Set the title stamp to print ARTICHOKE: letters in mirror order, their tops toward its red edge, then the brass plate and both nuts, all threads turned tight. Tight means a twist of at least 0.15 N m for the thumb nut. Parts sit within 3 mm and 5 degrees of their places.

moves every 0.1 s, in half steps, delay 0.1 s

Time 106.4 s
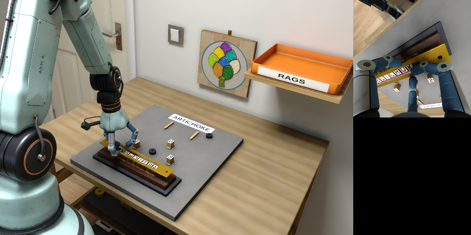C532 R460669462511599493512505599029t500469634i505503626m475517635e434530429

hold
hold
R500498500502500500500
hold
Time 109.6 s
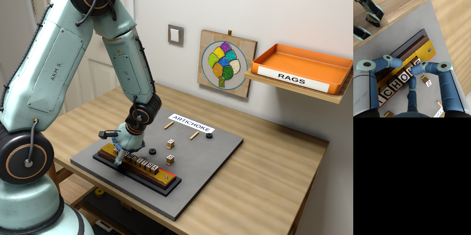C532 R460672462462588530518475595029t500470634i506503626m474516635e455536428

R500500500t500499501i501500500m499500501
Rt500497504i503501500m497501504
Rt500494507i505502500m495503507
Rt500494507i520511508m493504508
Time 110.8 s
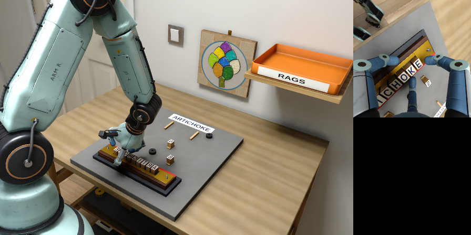C532 R460672462462587530518475595059t500460636i532518639m470519639e455536428

R500488500498500498500t500502503m490502502
R500476502495500490500t500501504m492502502
R498466502491500485500m500500499
R496464500486500481500m505499498
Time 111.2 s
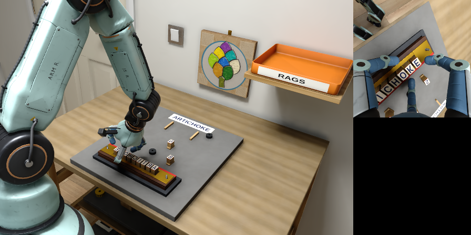C532 R461668462466590528517477596064t500462638i532519639m461521641e448532425

R498468500484500479500m507498498
R500480502
R500494500498500496500
R500500500
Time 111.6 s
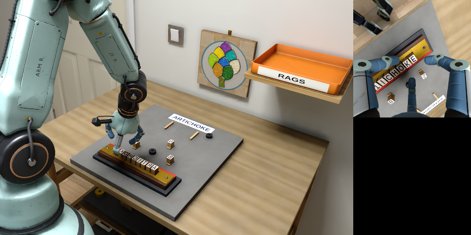C532 R460663462476595520515483597059t500462639i532519639m467519639e441528421

R500500500
hold
Rt500494504i505503504m495503503
Rt500480509i517510509m483510508
Rt500467509i530517509m471517509
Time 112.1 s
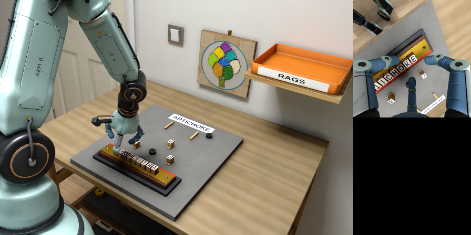C532 R460663462476595520515483597072t500455643i538522643m462522643e441528421

Rt500465504i529517505m472516505
Rt500477500i523514500m477513500
Rm487507498
Rt500495499i506503498
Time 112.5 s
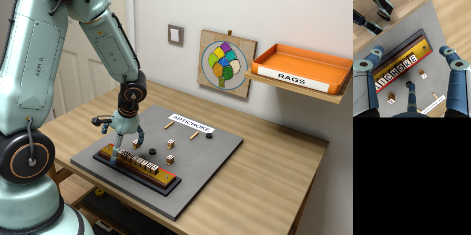C532 R460663462476595520515483597140t500422648i567539648m433539648e441528421

hold
hold
R500498500500498496500t500505500i495497500m505497500
R502498502501496494500t500513500i489494500m511494500
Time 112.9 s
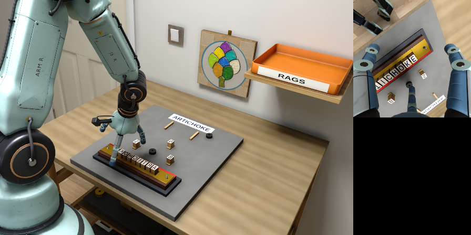C532 R460663462477595520514483598142t500419647i570540647m430540647e440528421

R504494504503490490500
R505492506502486484500t500509499i490495499m509495499
R507488505502480480500t500506499i490494499m509495499
R509486507504474476500t500505500i490494500m509495500
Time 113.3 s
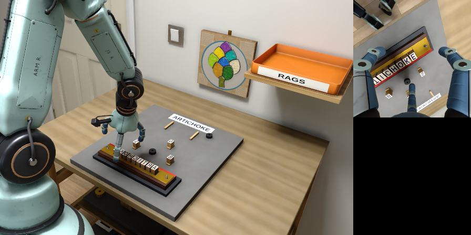C532 R461662463484597520504481598119t500432647i558534646m441534647e437526419

R511482509504470474500t500505500i489493500m510494500
R513482511502468474500t500507500i489493500m511494500
R515486511500466474500t500508500i489494500m510494500
R515492511498466474500t500508500i489494500m510494500
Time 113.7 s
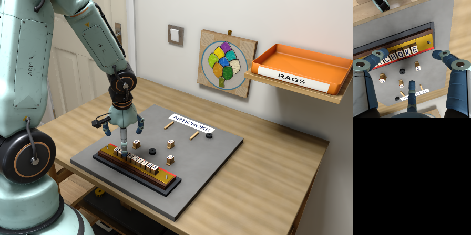C532 R465658465499598519478481596095t500439647i545526646m453527647e432524416

R515496511498466476500t500508500i489494500m510494500
R515496511498466478500t500509500i490494500m510494500
R517498508496464482500t500509500i490494500m511494500
R519500508495464486500t500511500i490494500m511494500
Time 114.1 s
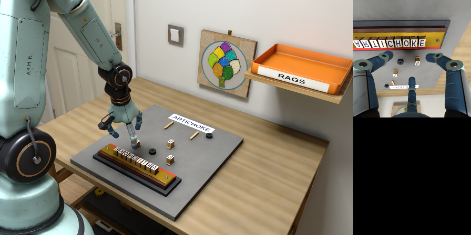C532 R468657467510598519451489586070t500450647i533519646m464520647e431524416

R519500510495464490500t500512500i492495500m511494500
R517500510495462492500t500512500i496498500m505497500
R517500508497462490500t500512500i497499500m504498500
R519500508497464490500t500506500i499500500
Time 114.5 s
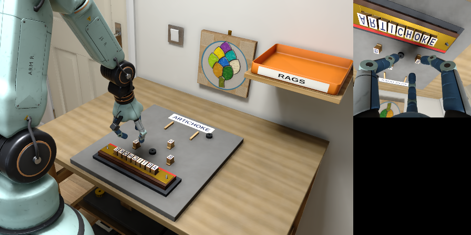C532 R472657469512598518428496569047t500464647i525514646m475515647e433525417

R519500508497464490500t500503499i493496498m508496498
R519500510495462490500t500504500i499499500m501499500
R519500508495462490500t500505499i496497499m505497498
R519500508495464490500t500510498i491495497m509494496
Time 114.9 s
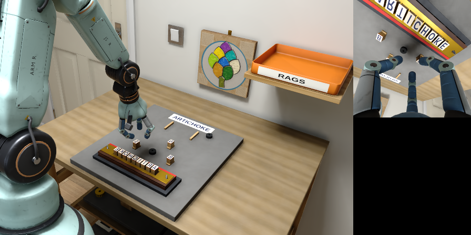C532 R477657471514597519410504543036t500471646i521512646m479512646e434526419

R519502508495464492500t500501500i499500500m501500500
R519502508493462493500t500500501i504502502m495503502
R519502508491462495500
R519504508490464497500i505503501
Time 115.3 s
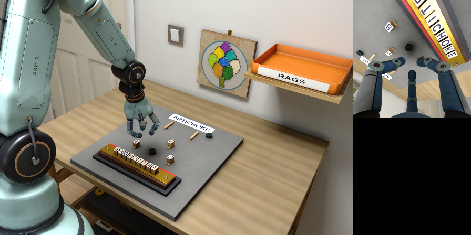C532 R481657473514597519402510519033t500473646i520512646m480512646e437527421

R519508508486464499500
R519514508486462501500
R517526506486462501500
R515536505486462503500
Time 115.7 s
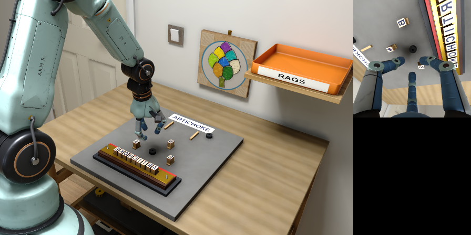C532 R484660474509599513401510490038t500473647i523514646m477514647e442531427

R511540505486464505500
R509540505486468505500
R506536503488474505500
R504532502492480505500
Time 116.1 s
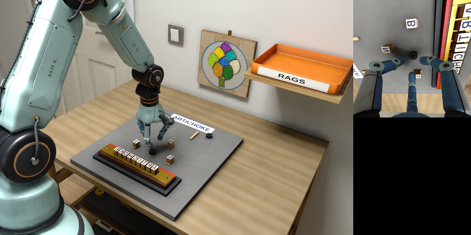C532 R486668475503600504407504464038t500473647i523514646m477514647e449537435

R502522500494486505500
R500514500496492502500
hold
hold
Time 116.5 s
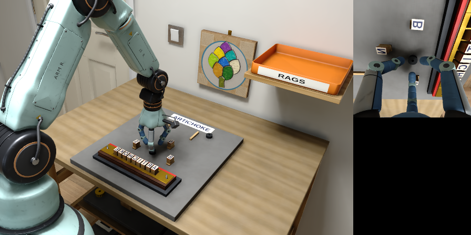C532 R487673475500600500411500455038t500473647i524514646m477514647e451540437

R500500500
hold
R500502500
R500510500
R498518500
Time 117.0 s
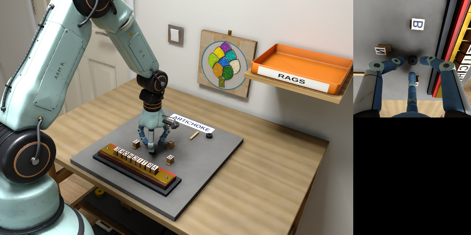C532 R487674475500600500410500456038t500473647i524514646m477514647e452540438

R498520500
R498520500
R498518500
R500512500
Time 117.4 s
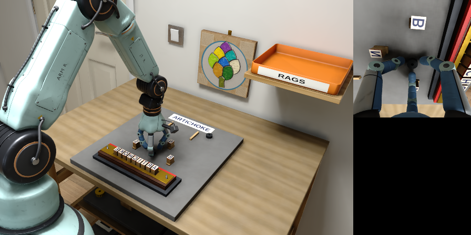C532 R486678475500600500410500455038t500473647i524514646m477514647e453542440

R500506500
hold
hold
Rt500505500i495497500m505497500
Ri491495500
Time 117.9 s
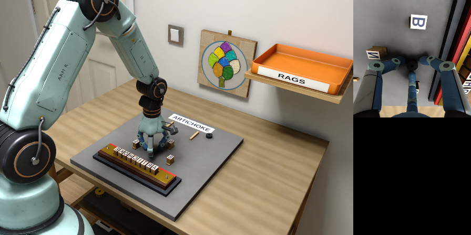C532 R486679475500600500410500456037t500474647i523513646m477513647e453543440

Rt500505500
Rt500505500i496497500m505497500
Rt500503500i500499500m502498500
Rt500505498i494497497m507496497
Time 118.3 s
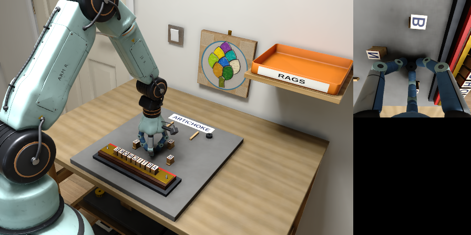C532 R486679475500600500410500456023t500480647i516509647m483510647e453543440

Rt500509496i488493494m512493494
Rt500510495i487492493m513492493
hold
Rt500510495m512492493
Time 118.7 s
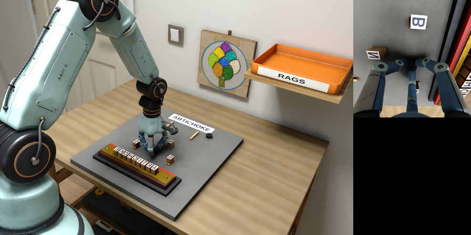C532 R486679475500600500410500456020t500481646i514508646m485509646e453543440

Ri488492493m513492493
Rt500511495i487492493
hold
Rm514491493
R500494500i486491492m514491492
R500484500t500512494
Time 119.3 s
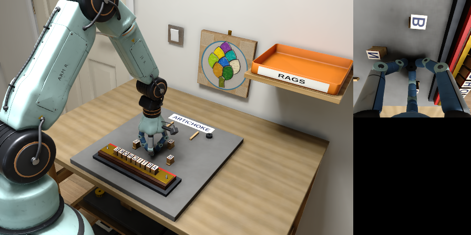C532 R486678475500600500410500456019t500481646i514508645m485509646e453543440

R500470500
R500458500t500513494m515490491
R496452498500498500500i485490491
R488452497500494500500
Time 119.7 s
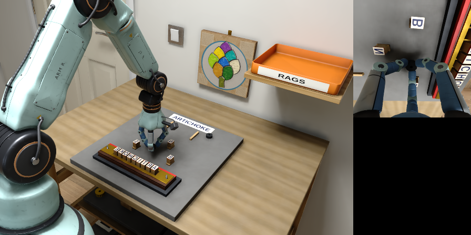C532 R486670475500600500411500455019t500482646i514508645m485509646e449538436

R468458497500486500500t500514494i484490491m515489491
R449464495500480500500
R427476491500472500500
R411490490498464502500
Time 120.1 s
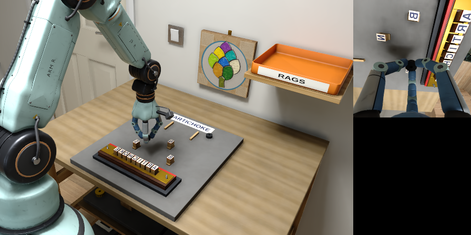C532 R475662474500600500418501443019t500481646i514508645m485508646e441532430

R403498489498460502500
R405500489500460500500
R415500490500466500500t500514493i486490491
R431500492500474502500
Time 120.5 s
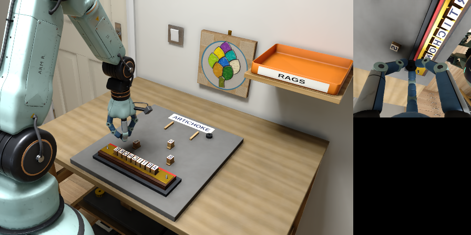C532 R457662472501600500436501423019t500481646i514508645m485508646e432528426

R453500494500482502500
R472500497500488502500
hold
R498500500
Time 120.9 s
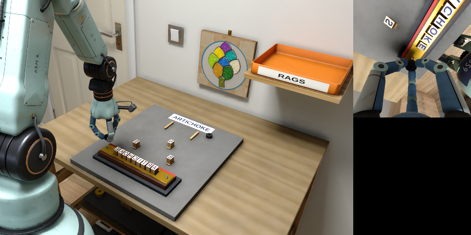C532 R448662471500600500446500416019t500481646i514508645m485508646e430527425

R500500500
hold
R500502500
R500510498
R498520496
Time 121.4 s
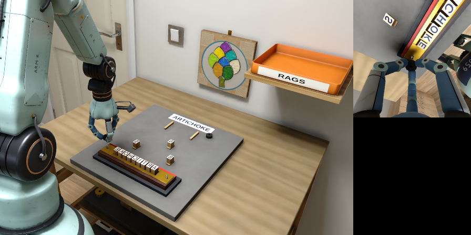C532 R448662471500600500446500416019t500481646i514508645m485508646e430528425

R498522496500498500500t500515493i486489491
R500520498
R500516500
R500514500
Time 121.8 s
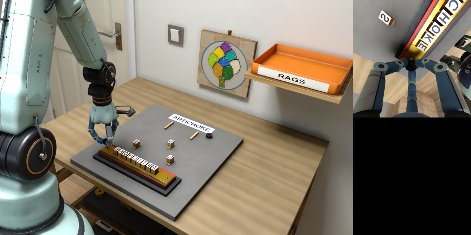C532 R448667470500600500446500416019t500481646i514508645m485509646e431529429

R500510500
R500508500
R500508500
R500508500
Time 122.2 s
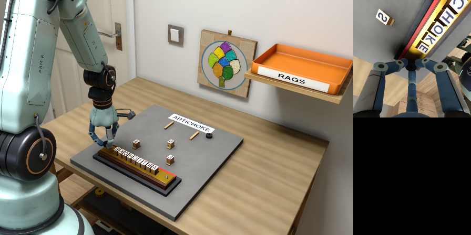C532 R448669470500600500446500416019t500481646i514508645m485509646e432530431

hold
hold
hold
R500502500
R500506500t500514493m514489492
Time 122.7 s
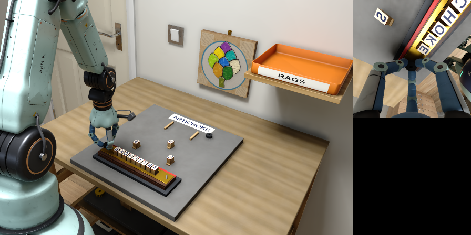C532 R448670470500600500446500416019t500481646i514508645m485509646e432531431

R500506500
R500504500500508500500
R500504502500546500500
R500504502500588500500
